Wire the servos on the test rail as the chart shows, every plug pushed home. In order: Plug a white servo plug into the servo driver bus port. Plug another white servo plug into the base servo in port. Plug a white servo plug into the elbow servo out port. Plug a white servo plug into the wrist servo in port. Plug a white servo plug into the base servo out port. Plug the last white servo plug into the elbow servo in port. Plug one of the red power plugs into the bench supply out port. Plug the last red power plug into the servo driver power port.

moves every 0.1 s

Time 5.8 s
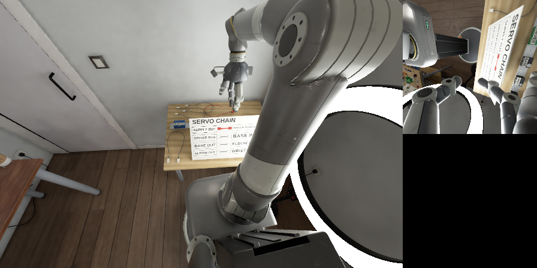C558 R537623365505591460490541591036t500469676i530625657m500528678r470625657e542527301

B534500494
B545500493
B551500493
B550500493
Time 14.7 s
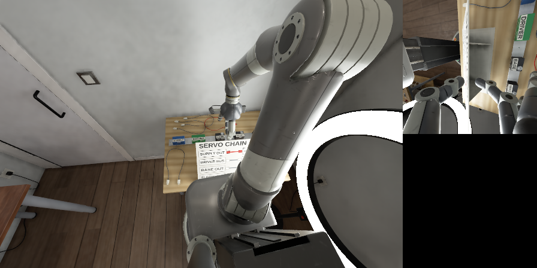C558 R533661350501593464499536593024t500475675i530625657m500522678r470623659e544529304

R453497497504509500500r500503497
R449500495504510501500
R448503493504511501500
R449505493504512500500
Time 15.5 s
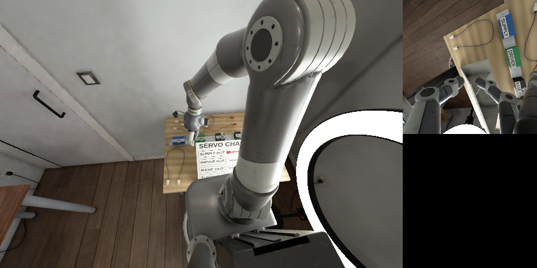C558 R488667342493597476533525591024t500475675i530625657m500522678r470622659e531528302

R455520485504516499500
R457524482504517499500e485506511
R460527480505518499500
R464529478504519499500
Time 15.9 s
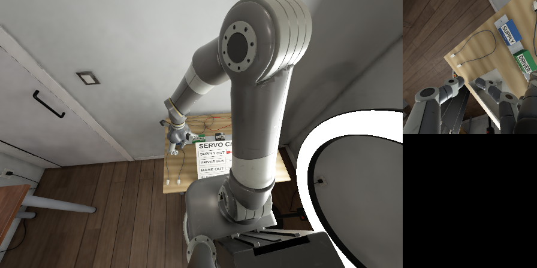C558 R469678334491598484557518580024t500475675i530625657m500522678r470622659e523530307

R470529477504519499500
R476529478504518498500
R482529478503517498500
R488529479503517498500
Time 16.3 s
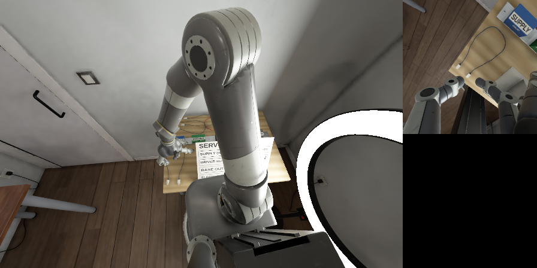C558 R459691324491599491577513562024t500475675i530625657m500522678r470622659e509534309

R492528480503518498500
R496529478503518497500
R501532477503519496500
R505534477503520496500
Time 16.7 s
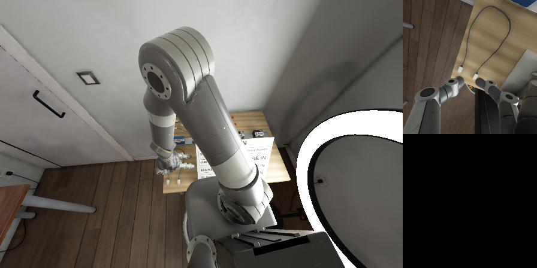C558 R459705314494600496593507537024t500475675i530625657m500522678r470622659e491540306

R508534479502519496500
R510532482502516497500
R509527487502512497500
R507521491501508498500
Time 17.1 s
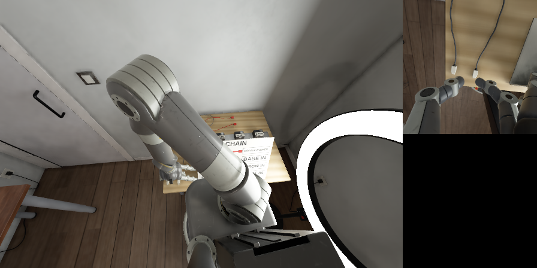C558 R462718308499600500599501515024t500475675i530625657m500522678r470622659e475550303

R505514495501504499500
R504508498
R502503500500500499500
R500501500
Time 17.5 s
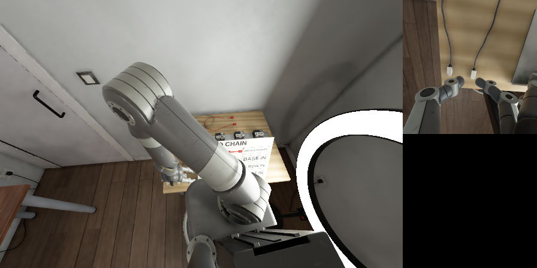C558 R463722307500600500599500513024t500475675i530625657m500522678r470622659e471554303

R500500500500500500500
hold
R500500500
hold
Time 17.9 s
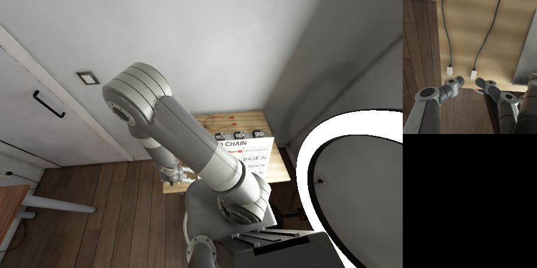C558 R463722307500600500599500513024t500475675i530625657m500522678r470622659e471554303

R500501500
R503503502500502500500
R505506504500504500500
R506510505500506500500
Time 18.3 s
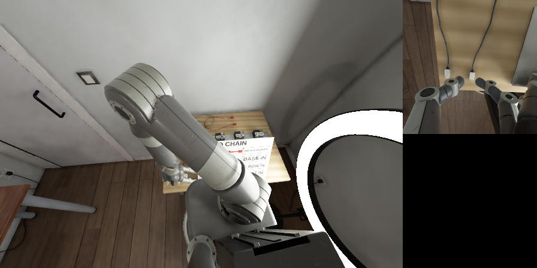C558 R465724308500600500600500509024t500475675i530625657m500522678r470622659e470555305

R506513505500506500500
R504514503
R502514501500501500500
R500512500
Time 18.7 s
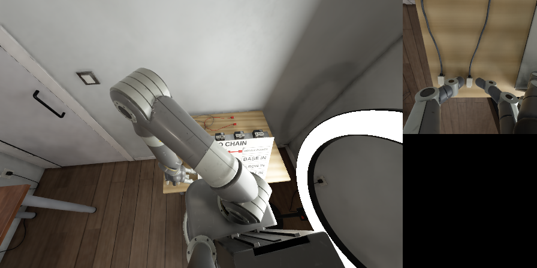C558 R466729309500600500600500504024t500475675i530625657m500522678r470622659e468561310

R500509500
hold
Rt500499501
Rt500501500i500499501m500497499r500502498
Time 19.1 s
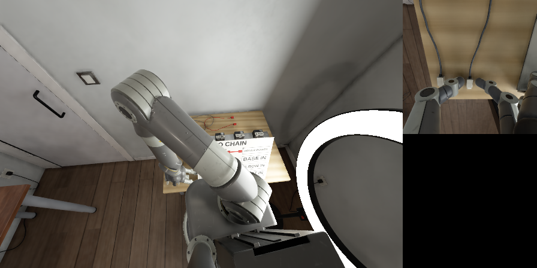C558 R466731309500600500600500504023t500476675i530625657m500522677r470622659e467563311

Rt500504499i500496504m500493498r500499501
Rt500507498i500493506m500488496r500495504
Rt500511497i500491507m500484494r500493506
R502500500t500511497i500491507m500486495r500492506
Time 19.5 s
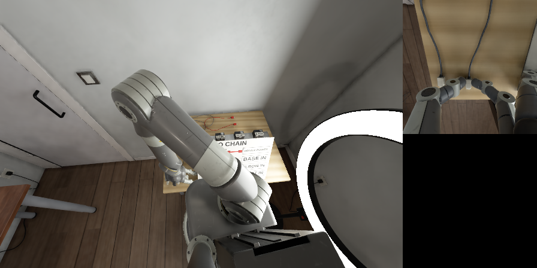C558 R466731309499600500600501504009t500480674i530614666m500513674r470616664e467563312

Rt500510497i500494504r500492506
Rt500510497i500498502m500488496r500493505
Rr500493505
Ri500501499m500487495
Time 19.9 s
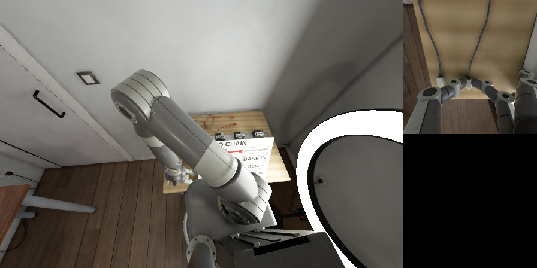C558 R466731309500600500600500504009t500481674i530608670m500513675r470608670e467563311

Rt500510497m500486495r500498501
Ri500497502r500501499
Ri500496503
Rt500511496m500485494r500498501
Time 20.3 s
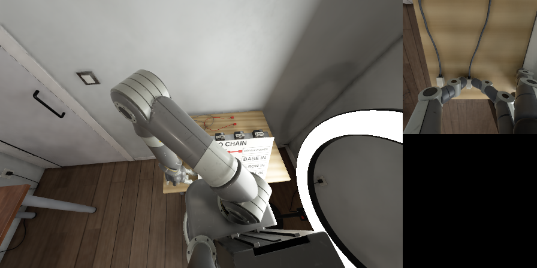C558 R466731309500600500600500504008t500482675i530606672m500513676r470608670e467563311

Ri500499500r500496502
Ri500503498r500495503
Rt500514495m500480491r500496502
R500499500t500517493m500476489r500496502
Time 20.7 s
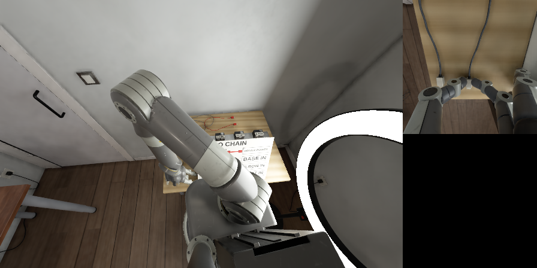C558 R466731309500600500600500504008t500482675i530604673m500513676r470603673e467563311

R500496500m500476488
R500493501500499500500t500518493m500475488r500497501
R499490503500496500500r500497501
R499486506500491501500
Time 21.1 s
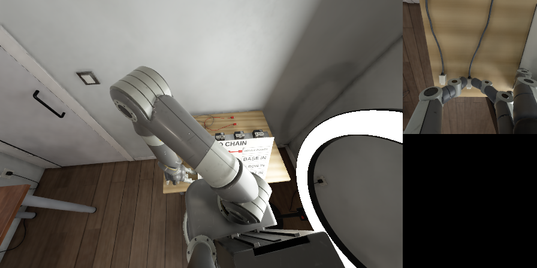C558 R466727310500600500600500509007t500482675i530606671m500513676r470598675e469560310

R499483511500486501500r500496501
R499484517500481500500
R499486522499477500500
R500488525499472500500
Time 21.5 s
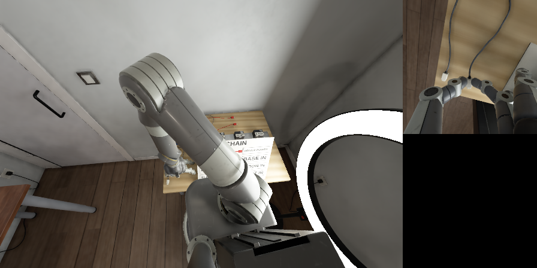C558 R466720318499600499592501540007t500483675i530606671m500513676r470594676e476554311

R502490529499469501500
R504491530500468501500e526496524
R506492530500468500500e528497524
R508492530499467500500e530498524
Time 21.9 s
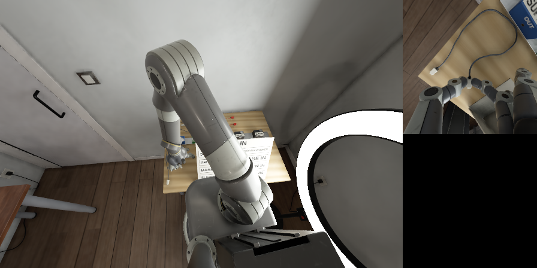C558 R467717329499600499566502575007t500483675i530606671m500513676r470594676e487551320

R510492529499468500500e532499523
R512492528500468500500
R514493527500468500500
R515494526499468500500
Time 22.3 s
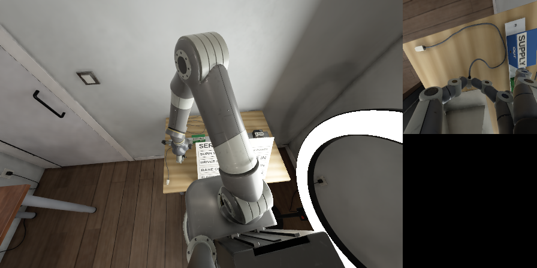C558 R472713342500600498521502598007t500483675i530606671m500513676r470594676e501551329

R517495525499468500500
R518496524500468500500
R519497522500468500500
R519499520499467500500
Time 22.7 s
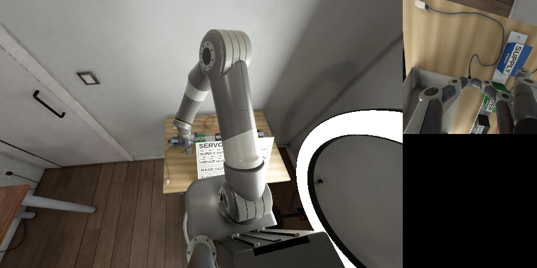C558 R480711353501600498471503596007t500483675i530606671m500513676r470594676e515552336

R520501518499467500500
R520504516500468500500e526508512
R520506513500468500500e523509511
R520508511500468500500
